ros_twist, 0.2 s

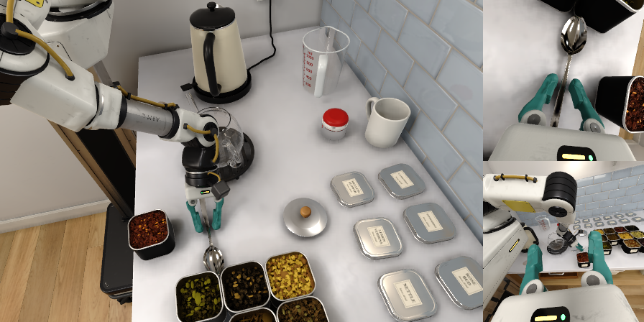R 345 -17 377, -9 99 -8, 99 9 7, 72. L 383 330 18, 59 -11 -80, 4 -99 16, 18. Camera 697 382 587, -63 7 -78, 20 98 -7

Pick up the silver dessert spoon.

right_twist: {linear: {x: 0.000, y: 0.000, z: 0.000}, angular: {x: 0.00, y: 0.00, z: 0.00}}
right_gripper: {position: 0.072}
left_twist: {linear: {x: 0.000, y: 0.000, z: 0.000}, angular: {x: 0.00, y: 0.00, z: 0.00}}
left_gripper: {position: 0.000}
